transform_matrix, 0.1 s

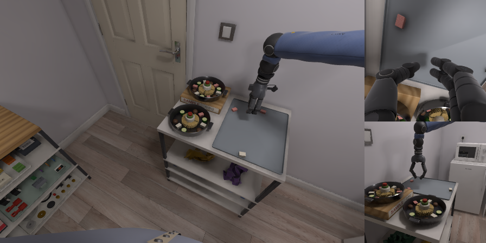R 894 -127 99, 0 0 -100, -99 -12 0, 24, tips 0 -24 176, 15 22 178, -15 23 178. Camera 133 20 739, 63 22 -75, 32 -95 0
matrix: 0.122 -0.993 -0.005 0.894 -0.993 -0.122 0.005 -0.127 -0.005 0.004 -1.000 0.099; gripper: 0.024; thumb: 0.000 -0.024 0.176; index: 0.015 0.022 0.178; middle: -0.015 0.023 0.178

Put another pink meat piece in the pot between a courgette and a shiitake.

matrix: -0.017 -1.000 0.006 0.933 -1.000 0.017 0.000 -0.174 0.000 -0.006 -1.000 0.087
